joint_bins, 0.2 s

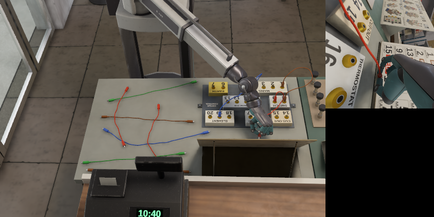R joints -48 75 244 -32 -32 -4, 653 576 24, 49 -25 -84, 47 88 1, 0, tips 17 38 103, 25 57 104, 7 32 72, -8 28 66, -17 30 57. Torso joints 696. Base. Camera 1724 432 1484, -63 -15 -76, -13 99 -9

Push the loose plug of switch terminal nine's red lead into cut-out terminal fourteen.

129 137 121 153 123 127 0 129 128 129 128 128 128 128 129 127 128 128 127 128 129 128 128 128 128 128
